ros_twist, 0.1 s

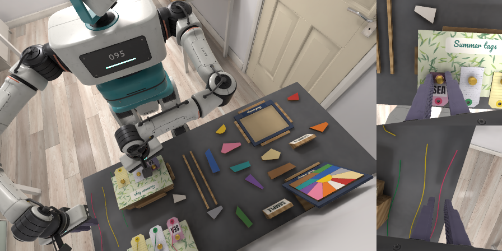R 523 -316 857, 0 0 -100, 19 -98 0, 19. L 419 -37 895, 0 0 -100, 26 -96 0, 23. Base. Camera 680 73 1598, -47 10 -88, 36 93 -9

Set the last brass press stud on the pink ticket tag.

right_twist: {linear: {x: 0.000, y: 0.000, z: 0.000}, angular: {x: 0.00, y: 0.00, z: 0.00}}
right_gripper: {position: 0.019}
left_twist: {linear: {x: 0.000, y: 0.000, z: 0.040}, angular: {x: 0.00, y: 0.00, z: 0.00}}
left_gripper: {position: 0.030}
cmd_vel: {linear: {x: 0.000, y: 0.000}, angular: {z: 0.00}}
